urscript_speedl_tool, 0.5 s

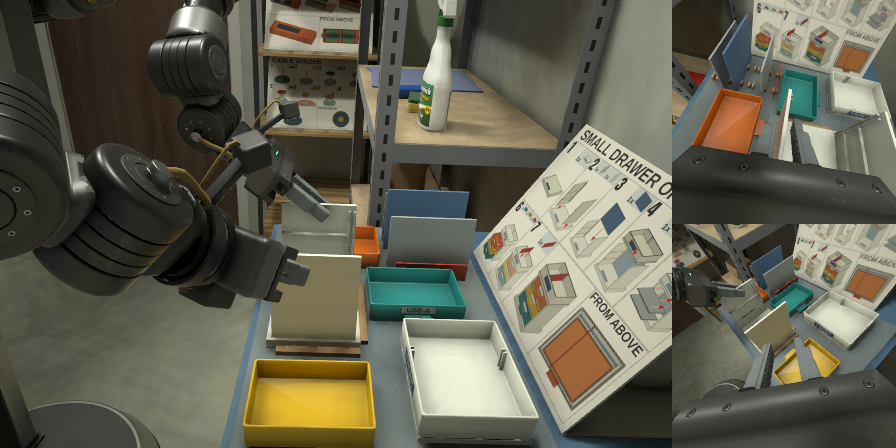R -43 269 417, 44 59 68, 84 0 -54, 30. L -10 329 682, 77 64 0, 0 0 -100, 20. Base. Camera 1332, 2 46 89, 100 -4 0

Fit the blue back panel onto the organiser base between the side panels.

speedl(in_tool([0.000, 0.000, 0.000, 0.00, 0.00, 0.00]), a=5) # right
rq_move(185) # right
speedl(in_tool([0.067, -0.023, -0.049, 0.00, -0.01, 0.01]), a=5) # left
rq_move(208) # left
set_base([0.000, 0.000, 0.000])
